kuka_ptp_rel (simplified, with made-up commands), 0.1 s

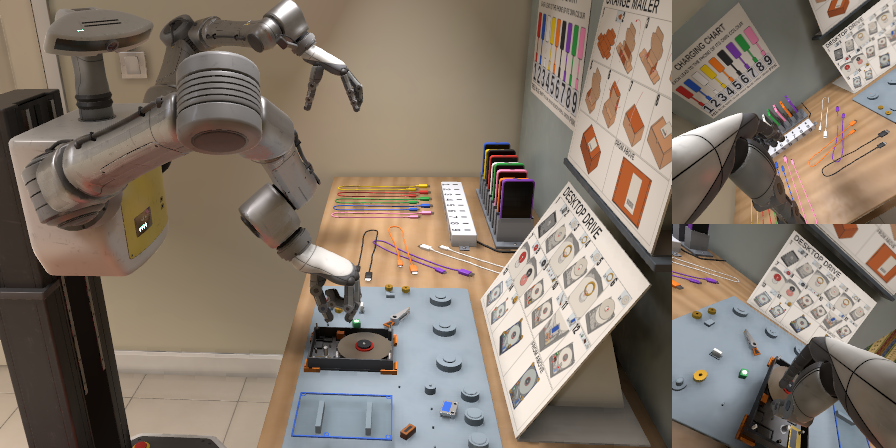R joints 111 53 -115 129 -128 63 -63, 508 -138 73, 4 0 -100, 100 -7 4, 9, tips 16 33 134, 17 69 136, 7 47 79, -10 44 70. L joints 61 119 -36 137 100 -65 47, 451 419 336, 0 0 -100, -100 0 0, 104, tips 9 10 133, 25 -112 135, 6 -113 135, -11 -113 131. Torso joints 643. Base. Camera 605 -1133 662, -9 92 -38, 100 9 -2

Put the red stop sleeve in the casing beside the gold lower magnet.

R: PTP_REL {A1 0.07, A2 -0.06, A3 0.08, A4 0.00, A5 0.14, A6 0.06, A7 -0.01}
R: GRIP(8.3)
